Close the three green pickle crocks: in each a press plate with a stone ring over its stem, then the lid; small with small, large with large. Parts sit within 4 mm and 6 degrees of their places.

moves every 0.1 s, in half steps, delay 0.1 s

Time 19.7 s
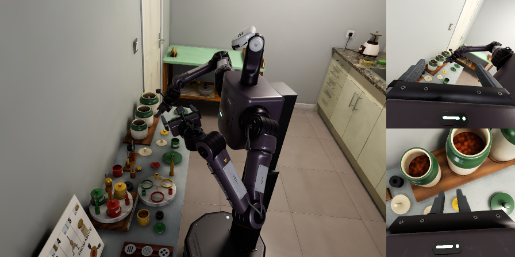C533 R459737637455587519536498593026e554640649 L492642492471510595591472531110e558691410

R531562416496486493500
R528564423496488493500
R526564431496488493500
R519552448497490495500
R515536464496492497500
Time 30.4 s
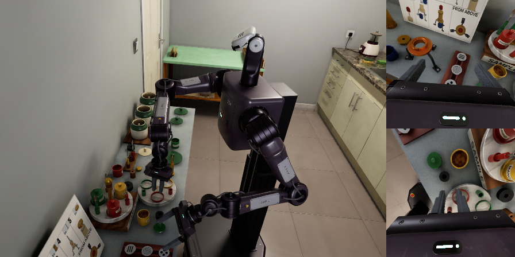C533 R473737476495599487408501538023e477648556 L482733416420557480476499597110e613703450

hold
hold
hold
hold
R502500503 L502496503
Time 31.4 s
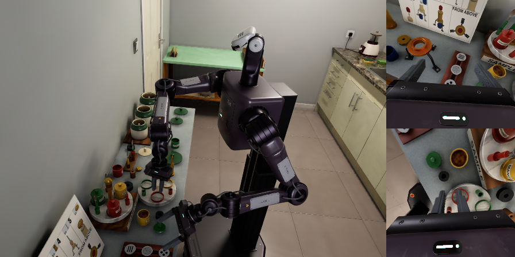C533 R473737476495599487408501538023e477649556 L482733417420557480476499597110e613702450

R505516493
R507528487
R506534483
R508536482
R509540483
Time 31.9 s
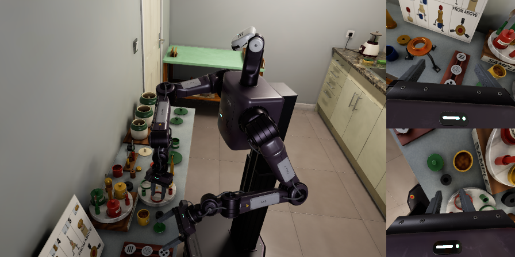C533 R475745472496599487408501538052e479653551 L482733417421557480476499597110e613702450

R508540486501500502500
R507540487
R506540490
R505542493
R503542494
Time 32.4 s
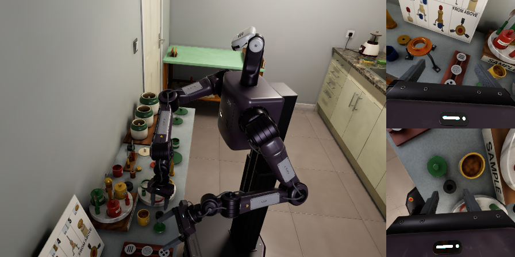C533 R476757468495599488408500538053e482659545 L482733417420557480476499597110e613702450

R503540496
R503540498
R502534499
R501526502
hold
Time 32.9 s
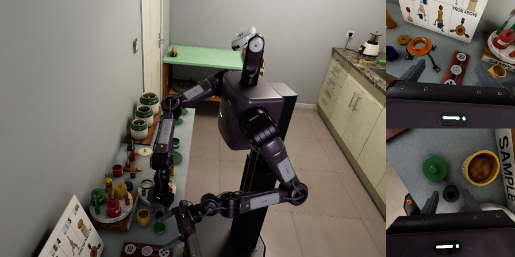C533 R476767467495599488408500538053e485664542 L482733417420557480476499597110e613702450

hold
R502498503
hold
hold
R503498501500500500476
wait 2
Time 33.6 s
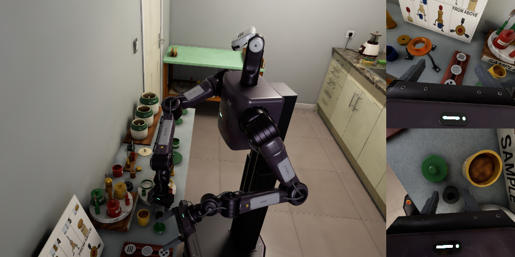C533 R476768467495599488408500538053e486665542 L482733417420557480476499597110e613702450

hold
hold
hold
R502498503
R500484504500502500500
R499466507500506500500
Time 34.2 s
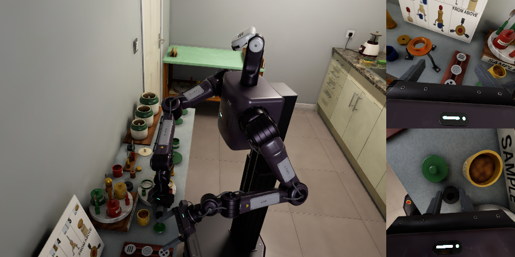C533 R476768467495599488408500538037e486665542 L482733417420557480476499597110e613702450

R497440515500512500500
R492418527500516500500
R487412546500518500500
R484416562500520500500
R480424575500520500500
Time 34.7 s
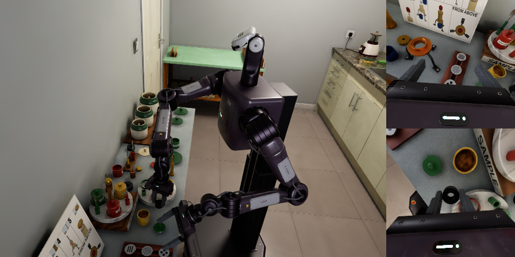C533 R474748475493599488414500551037e478655555 L482733417420557480476499597110e613702450

R478434583500520500500
R474444590500520500500e484458582
R472452593500520500500e489444584
R474458597502520499500e497456582
R475464599502518499500e504464585
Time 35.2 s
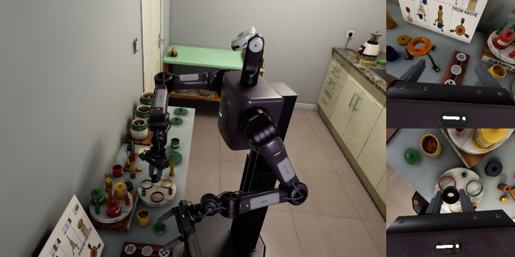C533 R467732499490599489425500566037e474643579 L482733417420557480476499597110e613702450

R471470601500518500500e513460589
R472474602500520500500e519466588
R472478602500520500500e525482587
R471482603502520499500e530490582
R472486605502520499500e536492581
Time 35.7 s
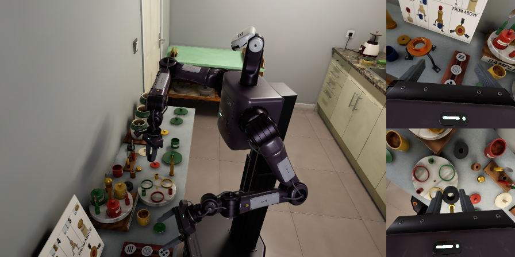C533 R459725527489599492439500579037e480636604 L482733417420557480476499597110e613702450

R471488603500520500500
R472490602500520500500
R472494602500520500500
R471498603500520500500
R471500603500520500500
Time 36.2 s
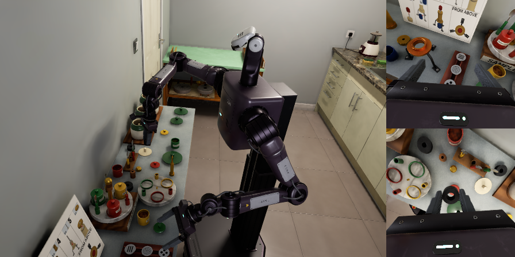C533 R450723556488599494456500590037e494636624 L482733417420557480476500597110e613703450

R471502603501520502500
R472504602501520502500e541500537
R472508602502518499500
R471508601500518500500
R471514601501520502500
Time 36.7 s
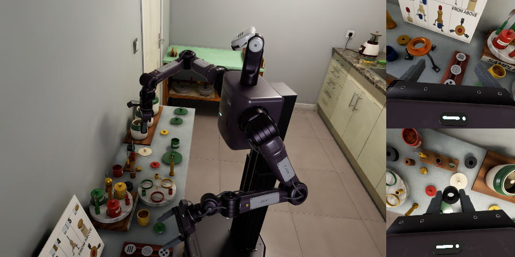C533 R442725585487599496473500596037e505638635 L482733417420557480476500597110e613703450

R471516601501520502500
R471520601500520500500
R472522598500520500500
R475526594503520501500
R476528589501518502500 L502500499500498500500
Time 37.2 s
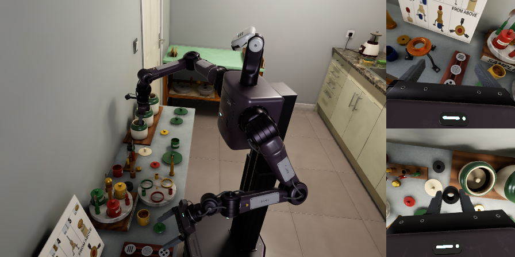C533 R434731613487599498492500600037e509640638 L482733417420557480476500597110e613703450

R481524572501514502500
R488516552501510502500
R494508526500506500500
R499500507
hold
